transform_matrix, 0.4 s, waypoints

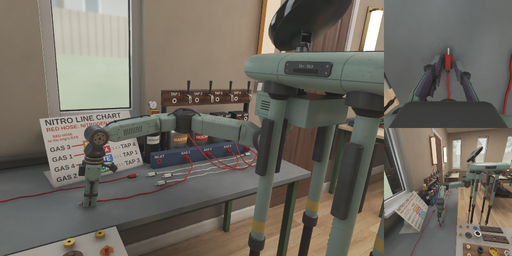R 508 600 761, 1 14 -99, 99 -12 -1, 29. Base. Camera -389 707 1271, 83 -49 -25, -50 -87 5
matrix: 0.122 0.992 0.011 0.508 0.983 -0.123 0.136 0.600 0.136 -0.006 -0.991 0.761; gripper: 0.029
base: 0.000 0.000 0.000

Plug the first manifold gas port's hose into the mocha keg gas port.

matrix: 0.121 0.992 0.019 0.508 0.983 -0.123 0.139 0.600 0.141 0.002 -0.990 0.758; gripper: 0.000
